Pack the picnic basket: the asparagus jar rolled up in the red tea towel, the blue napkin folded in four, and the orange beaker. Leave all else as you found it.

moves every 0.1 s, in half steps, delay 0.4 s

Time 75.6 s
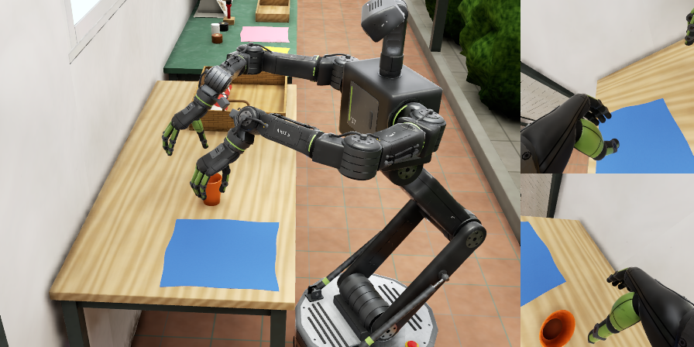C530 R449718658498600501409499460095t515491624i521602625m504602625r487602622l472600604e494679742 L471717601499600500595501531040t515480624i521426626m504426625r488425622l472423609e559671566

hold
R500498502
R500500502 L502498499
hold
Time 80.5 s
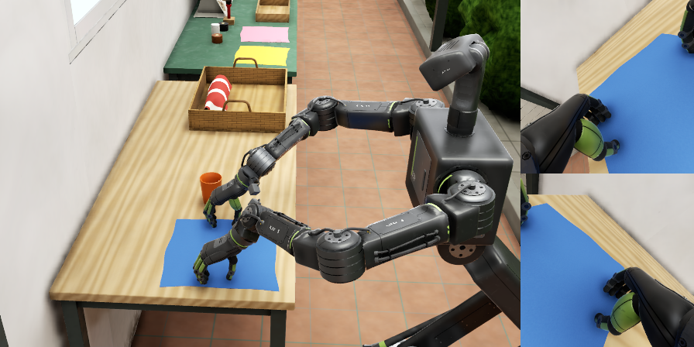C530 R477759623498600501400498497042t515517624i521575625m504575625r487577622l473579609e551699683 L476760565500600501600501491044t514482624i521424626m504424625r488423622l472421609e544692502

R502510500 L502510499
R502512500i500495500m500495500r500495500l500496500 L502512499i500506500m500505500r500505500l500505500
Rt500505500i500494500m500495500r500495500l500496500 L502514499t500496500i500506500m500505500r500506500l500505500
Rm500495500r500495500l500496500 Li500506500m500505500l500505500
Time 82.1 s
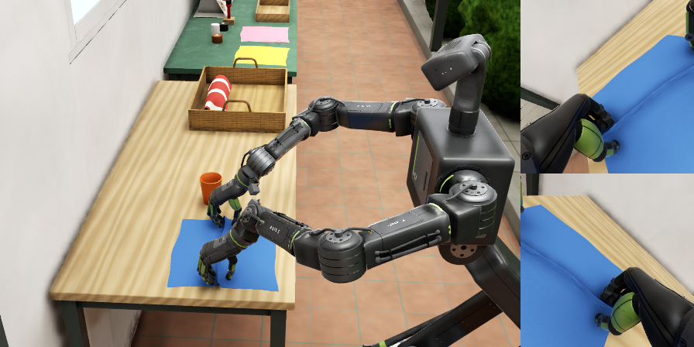C530 R477759623499600500400499497024t514518624i521556625m504557625r487558622l473561609e551699682 L476760565499600501600501491025t514482624i521443625m504442625r488445622l473441609e544693502

R504508501t501506500i501500500m500501500l500494500 L504508499m500505500r500501500l500504500
Rt502521496i499494497m500497498 L504508499t501489499i500503499m500500499
Rt503534491i498487494m501494497 Lt502475495i499512496m500502498
Rt504540485i498482491m501490495 Lt504462488i498519492m501506496
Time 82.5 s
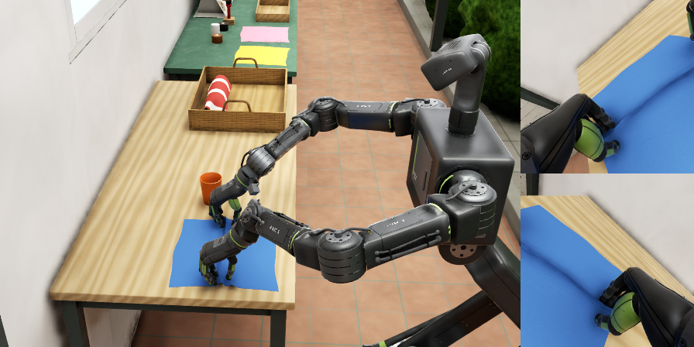C530 R477759623499600500400499497016t514518624i521549625m504550625r487550622l473554610e551699682 L476760565499600501600501491018t515482624i521450625m504449625r488452621l472448609e544693502

Ri497483491m501491496 Lt504463485i497519491m501509496
R504506501t505530486m500491496 Lm501508497
Rt506531486i497482490 Lt504470487i497520490m500509497
Rt506531486 Lt504471487
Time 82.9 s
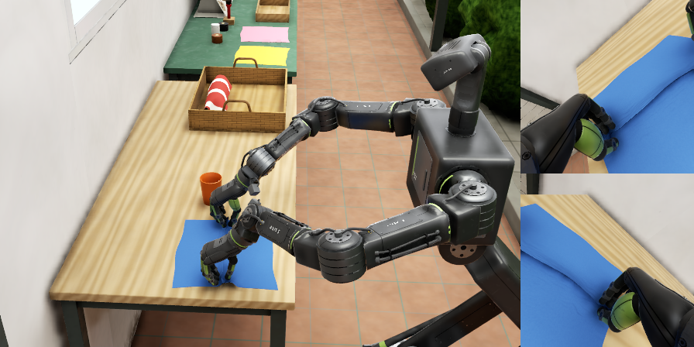C530 R477759623499600500400499497000t515533622i523545624m505546623r487547622l473549610e551699682 L476760565500600501600500491002t515470623i521453624m504452623r488453621l472451609e544693502

Lt504470486
Ri497481490
Rt506531486
hold
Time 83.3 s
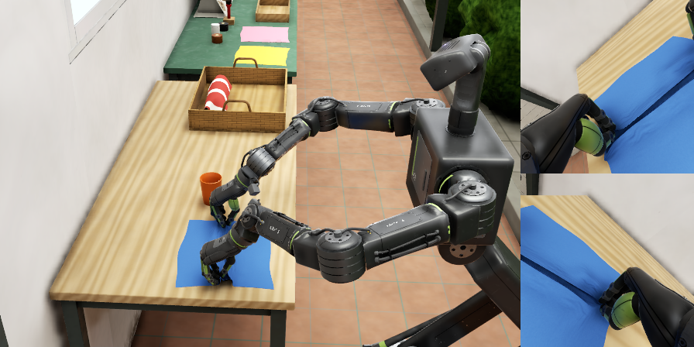C530 R477759623498600500400498497000t513535622i521546624m504546624r487547622l473549609e551699683 L476760566499600501600501491000t515464622i522453625m507455623r488453621l472451609e544693502

Rt506532485
hold
hold
hold
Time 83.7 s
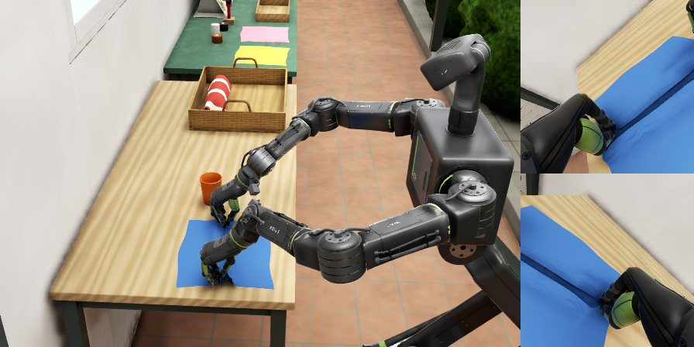C530 R477759623498600500400498497000t513536622i521546624m504546625r487547622l473549609e551699683 L476760565499600501600501491000t515463622i522453625m507455624r488453621l472451609e544693502

Lm498508495
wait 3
Lt504471486
hold
hold
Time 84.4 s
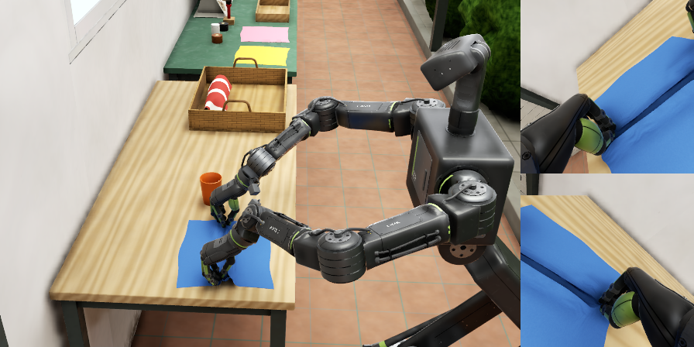C530 R477759623498600500400498497000t513536623i521546624m504546625r487547622l473549609e551699683 L476760565499600501600501491000t515463622i522453625m505455624r488453621l472451609e544693502

hold
Lt504471486
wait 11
R502494500 L501492494t505471486
R502478500 L501478494
R498456501 L497458495m500509495
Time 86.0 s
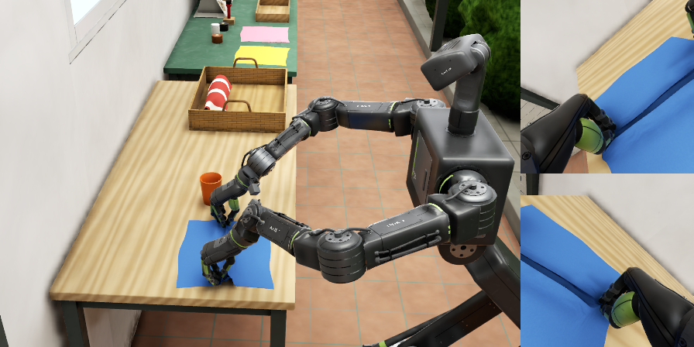C530 R477759623498600500400498497000t513536623i521546624m504546625r487547622l473549609e551699683 L476760566499600501600501491000t515462622i522453625m505455624r488453621l472451609e544693502

R495440503 L492440498
R491428502 L490428500e498462501
R485422501 L484422498e495458505
R477420501501500502500e494478492 L478420499499500504500e496462507
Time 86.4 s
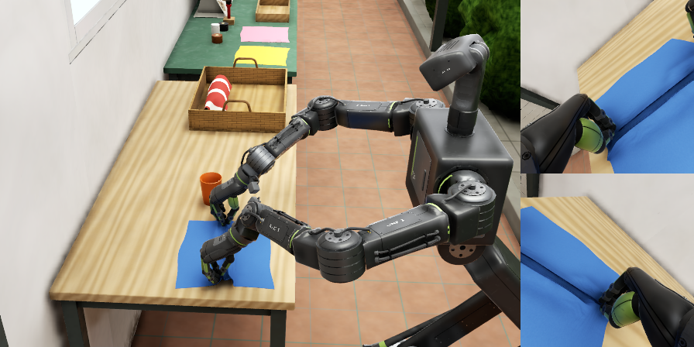C530 R477757623499600500400499497000t513536622i521546624m504547625r487547622l473549609e551698683 L476758565500600501600500492000t514461622i522453625m505454624r488453621l472451609e544692501

R473420502501500506500e490464489 L473420500501500506500e496470509
R467424502501500515500e492458492 L467424500501500515500e499476506
R460428503501500523500 L459430500501500523500e498478508
R454440501501500529500 L452440501501500529500e498486508
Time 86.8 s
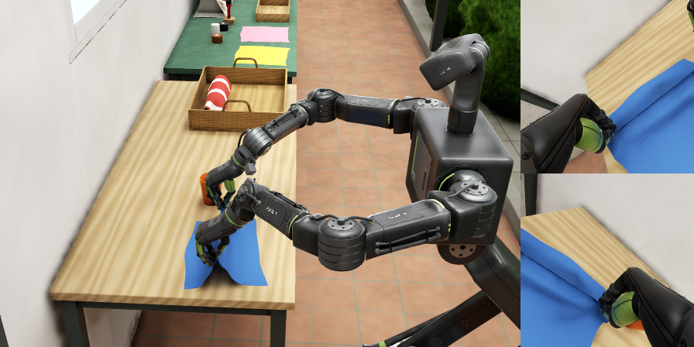C530 R474741623498600501400498498000t513537622i521547624m504547625r487547622l473549609e550692683 L472742565499600501600501492000t514461622i522453625m505454624r488453621l472451609e544684501

R452448503503500532500 L451450500501500531500e498492508
R458462502501500529500 L459462500501500529500
R473474502501500521500 L473474500501500521500
R487486501 L486486499
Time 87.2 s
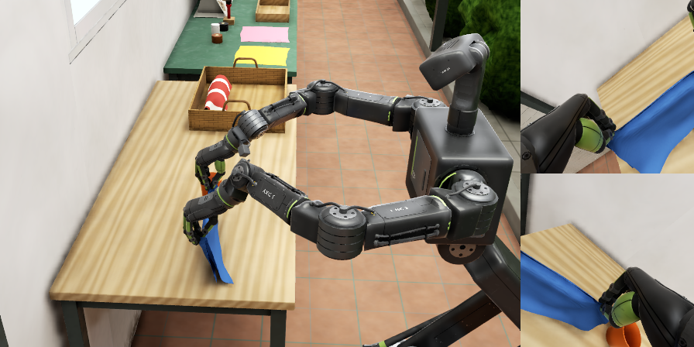C530 R465726623486599501401486497000t513536622i521546624m504547625r487547622l473549609e549685681 L463727565487599501599513492000t514461622i522453624m505454624r488453621l472451609e543678503

R498494500501500504500 L496496499501500504500t505471485
R502498500 L502500499
hold
hold
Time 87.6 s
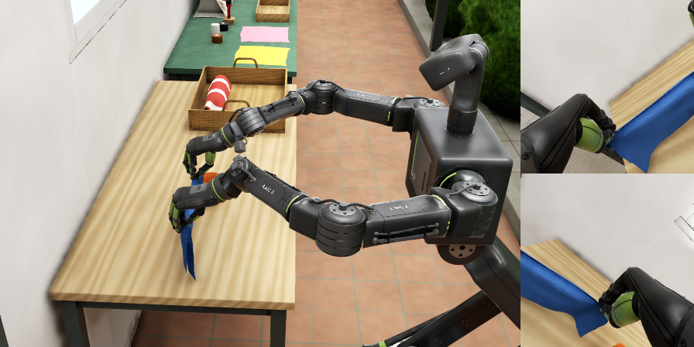C530 R456719623469595502405469497000t513536623i521546624m504547625r487547622l473549609e548684680 L455720566470595502595530492000t515461622i522454624m505454624r488453621l472451609e543677504

hold
hold
hold
hold
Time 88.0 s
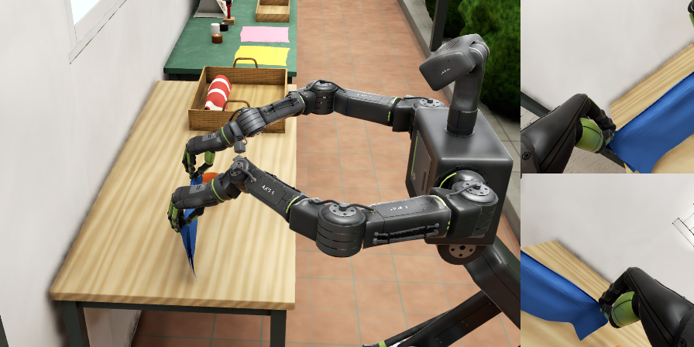C530 R456718623468595502405468497000t513536623i521546624m504547625r487547622l473549609e548684680 L454719566469595502595531492000t515461622i522454624m505454624r488453621l472451609e543678504

hold
hold
hold
hold
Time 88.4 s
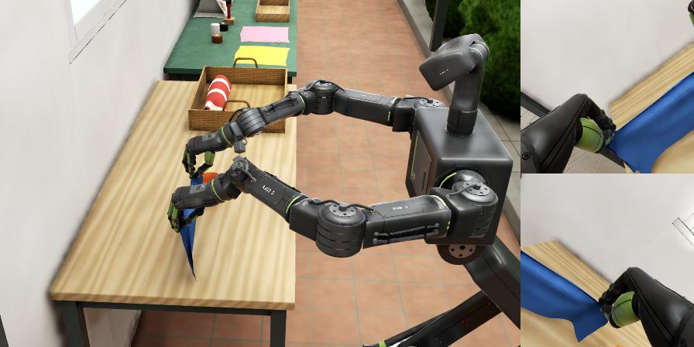C530 R456719623468595502405468497000t513536623i521546624m504547625r487547622l473549609e548684680 L454720566469595502595531492000t515461622i522454624m505454624r488453621l472451609e543678504

hold
hold
hold
hold
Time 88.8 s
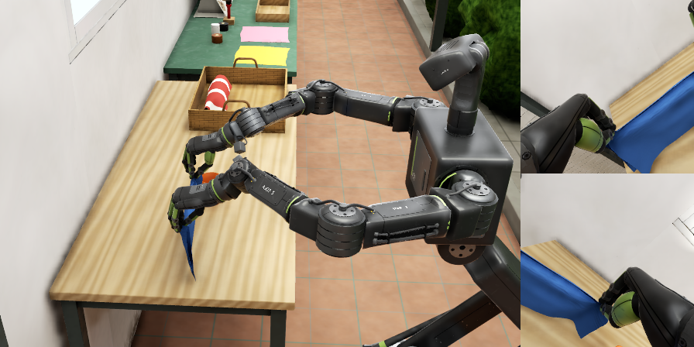C530 R456719623468595502405468497000t513536623i521546624m504547625r487547622l473549609e548684680 L454720566469595502595531492000t515461622i522454624m505454624r488453621l472451609e543678504

hold
hold
hold
R512518501501500506500 L513518499499498506500
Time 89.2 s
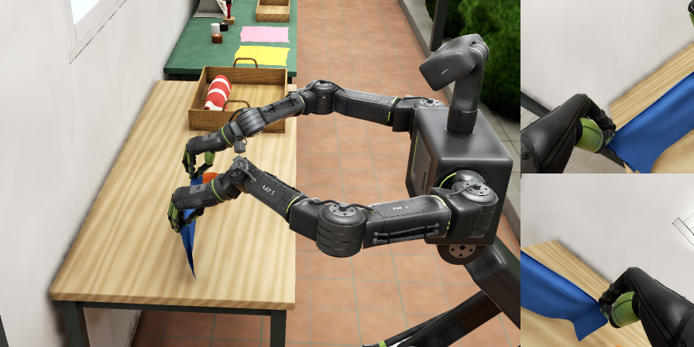C530 R456719623468595502405468497000t513536623i521546624m504547625r487547622l473549609e548684680 L454720566469595502595531492000t515461622i522454624m505454624r488453621l472451609e543678504

R525540500501500513500 L525540498499498512500
R537554501500500516500 L538552497500500516500
R545552501500500516500 L546552497500500516500
R560544500500500516500 L559546496501500515500
R568534498501500515500e527530531 L569536496501500515500e516530469
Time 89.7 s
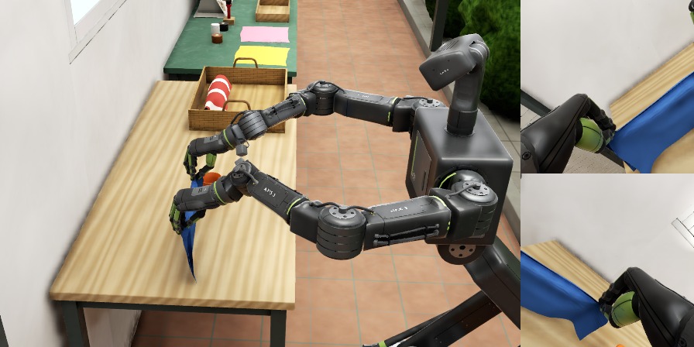C530 R457721623465594502406465497000t513536623i521546624m504547625r487547622l473549609e549685681 L456723566466594501594534493000t515461622i522454624m505454624r488453621l472451609e543678503

R571534497502500511500e526524527 L571532495501500513500e516526469
R570538498500500508500e525528523 L569536494500500508500e514528477
R566544499501500506500e524532520 L565542495499500504500
R562548500e521530515 L563546497500500502500
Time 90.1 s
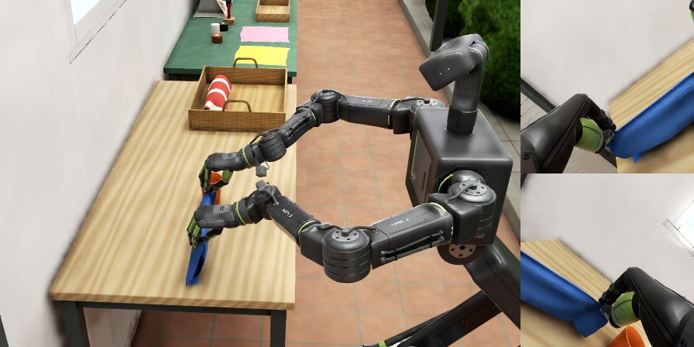C530 R468732623454589502411454497000t513536623i521546624m504547625r487547622l473549609e553695687 L466733565455589502589545493000t514461622i522454624m505454624r488453621l472451609e546687496

R560550500 L561550496500500502500
R558548500 L559550496
R558548500 L558548498
R558544500 L556542497
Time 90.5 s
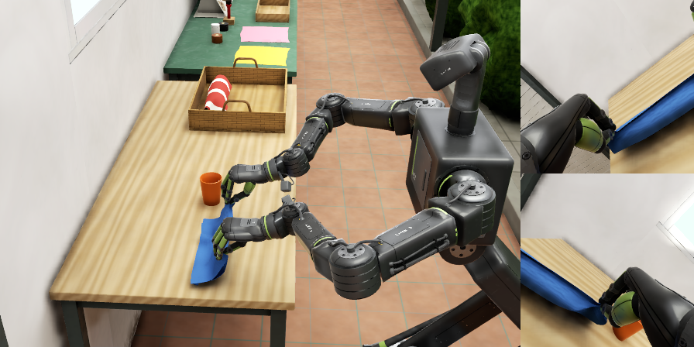C530 R483742623449586502414449497000t513537622i521546624m504547625r487547622l473549609e560702693 L482742565450587502586550493000t514461622i522454624m505454624r488453621l472451609e550695490

R554534499 L552534496e509520496
R549526500 L550526496e507514496
R545520501 L544518496
R537514501e507506504 L536514496
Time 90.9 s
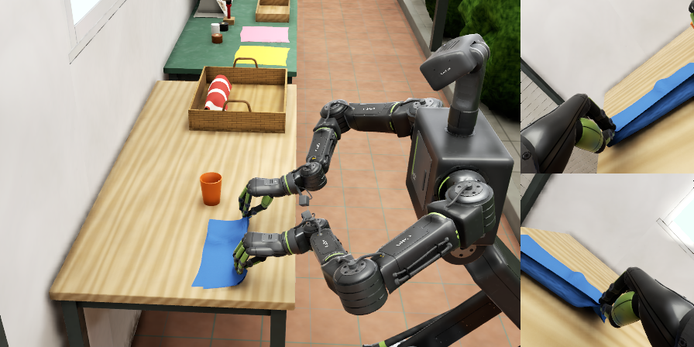C530 R494751622449586502414449497000t513537622i521546624m504547625r487547622l473549609e563707695 L493751565449586502586551493000t514461622i522454624m505454624r488453621l472451609e553701489

R523508499 L523508497
hold
hold
hold
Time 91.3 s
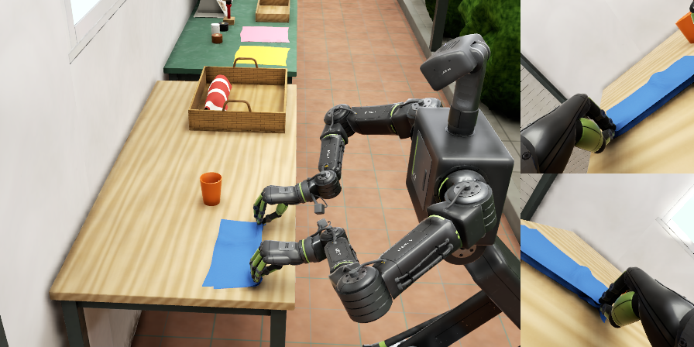C530 R504756622449586502414449497000t513537622i521546624m504547625r487547622l473549609e567712696 L503757564449586503586551493000t514461622i522454624m505454624r488453621l472451609e555705488

hold
Rt505527487i498486492m501493495r500503500l499502500 Lt504475488i497515492m500506496r500497501l500498500
Rt503509496i499503499m500508499r500511501l498509501 Lt502493497i499497500m499491500r500492501l498490501
Rt502488501i500521502m499522500r499523502l498521501 L500498498t501514502i500476503m498475503r498473502l498478501
Rt502479502i500528501m498526501r500522500l500523500 Lt500523503i500472501m499473503r499471501l500477500
Rt501476503i500525500m499518500r501514499 Lt499524503i499476499m499482499r501481499
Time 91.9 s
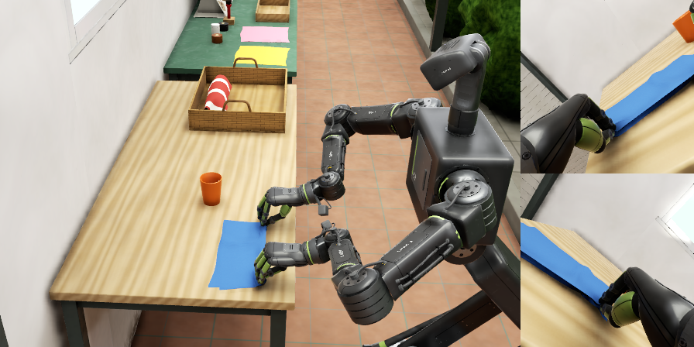C530 R506757622449586502414449497000t513537622i521546624m504547625r487547622l473549609e567712696 L504757564449586502586551493000t514461622i522454624m505454624r488453621l472451609e555706488

Rt500486502i500513500m500511500r501509498l501509499 Lm500490498l501491499
Rt500488502i500504500r500506499l501506499 Lt500510500i500497499l501494499
Rt500488501 Lt500510500
Rt500487501r500502500 Lt499511501
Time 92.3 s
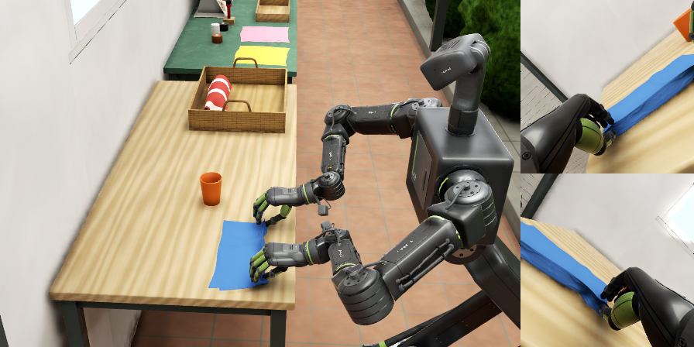C530 R506757622449586502414449497021t515529623i521564626m504566626r487567623l471568611e567712696 L504758564450586502586550493023t516471624i522434627m504433627r486429624l470431610e555706488

Rt500486501l500501500 Lt499511501
Rt500486501 Lt499511501
Rt500485501 Lt499511501
Rt500485501 Lt499511501
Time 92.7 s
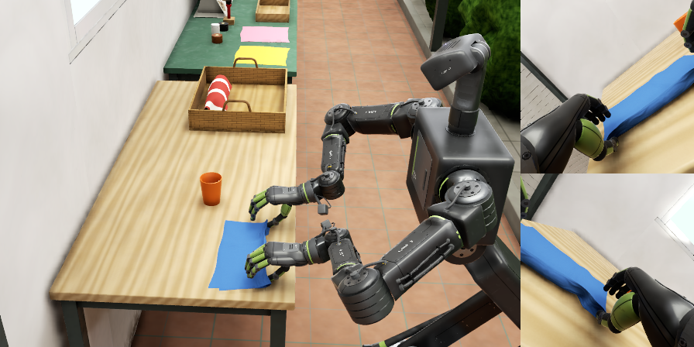C530 R505756622449586502414449497039t515523624i521577625m504577625r487577621l473579609e567712696 L504757564449586502586551493041t515479623i521423625m504423625r488423622l472421609e555706487

Rt500484501 Lt500512501
Rt500484500
Rt500484500 Lt500512501
Rt500483500
Lt499512501
R510502500 L510498500t499513501
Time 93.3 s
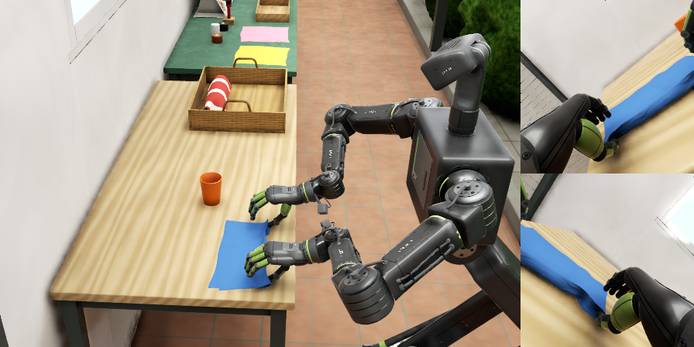C530 R505756622449586502414449497042t515519624i521577625m504577625r487577621l473579609e567712696 L504756564449586502586551493043t515481624i521423625m504423625r488423622l472421609e555706487

R519486498t501484500 L518484500
R525468498t501485500 L523466499
R523452497t500492500 L523448499t500504500e498476493
R515440497500496498500t500508501 L516438500499502498500t501493499e494460490
R502434499502492492500t499513500 L508434500496508491500t501490499
R488444499504488484500t500512500 L498444500496514485500
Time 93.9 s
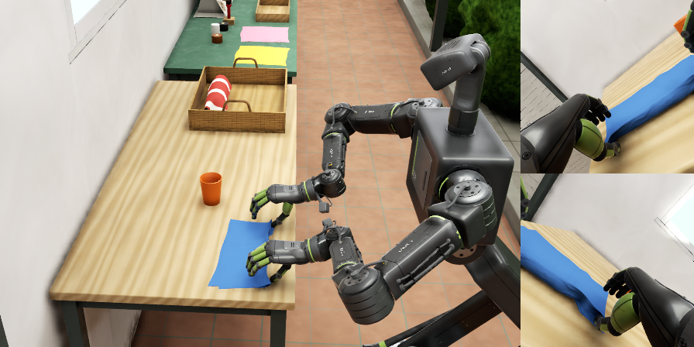C530 R507754622449586502414449497052t515510624i521577625m504577625r487577621l473579609e567711697 L506755564450586502586550493051t514489625i521423625m504423625r488423622l472421609e556705487

R476464498506482477500 L492464500493518478500
R471478499507480473500t500503500e494446509 L490478500492522473500
R471482499505478470500 L490482500492522471500
R472482497505478470500 L490482500492522471500
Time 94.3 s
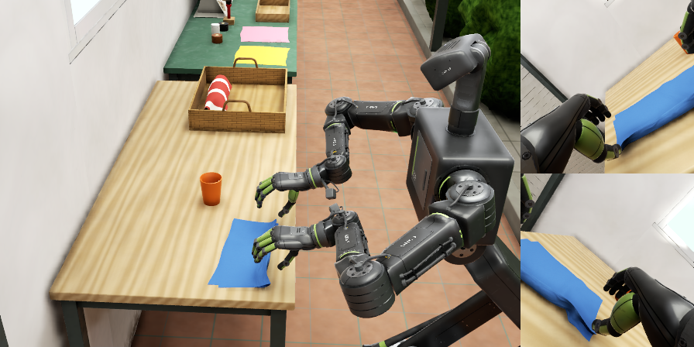C530 R510743622451587501413451494052t515510625i521577625m504577625r487577621l473579609e567706699 L509743564452588502587548490050t515488624i521423625m504423625r488423622l472421609e555698485

R472484497505478472500 L492484500492522473500
R472484497505478472500 L492484500494522474500
R472484497505478472500 L491484502494522474500
R472484497505476472500 L491484502494524474500
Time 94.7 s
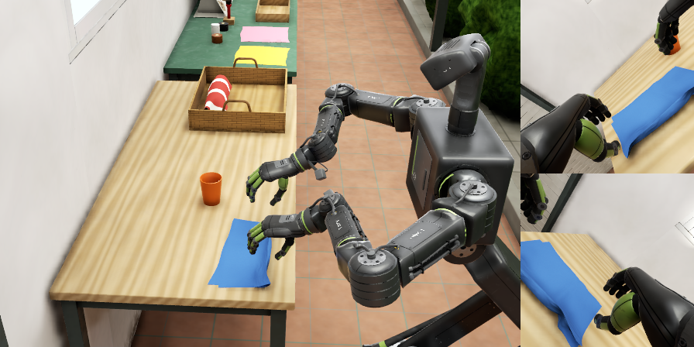C530 R504738622469595500407470479045t515516624i521577625m504577625r487577621l473579609e565695701 L507738564470595503592530474046t515484624i521423625m504423625r488423622l472421609e557688481

R474488498504474476500 L491488502493528478500e493472511
R476490496502470482500e480484481 L494490501496532485500e496480507
R480494497500466490500e485492484 L496494501498534491500
R482496500499464496500 L496496499499534496500
